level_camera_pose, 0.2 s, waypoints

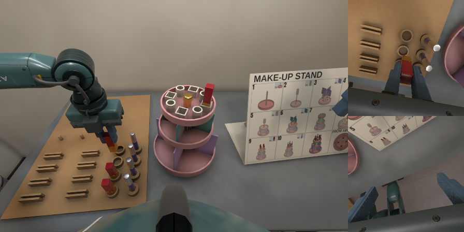R 351 178 191, 1 100 -1, 99 -1 -16, 110. L -182 351 266, 0 100 1, 100 0 9, 19. Base. Camera 497, 0 70 71, 100 0 0
R588545298501600499599499484110 L454588317500600501600500509019 B500500500

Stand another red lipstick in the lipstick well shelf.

R588545298501600499599499485110 L459578319500600500600500510000
